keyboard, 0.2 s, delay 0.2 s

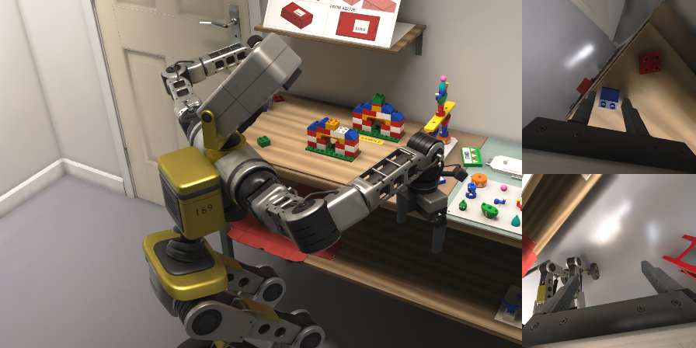R 274 915 1119, 0 100 0, 45 0 -89, 110. L -75 1040 2014, 0 100 0, 99 0 -11, 46. Base. Camera 1074, -4 55 83, 100 8 0

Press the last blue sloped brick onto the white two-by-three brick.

L> f1 x46
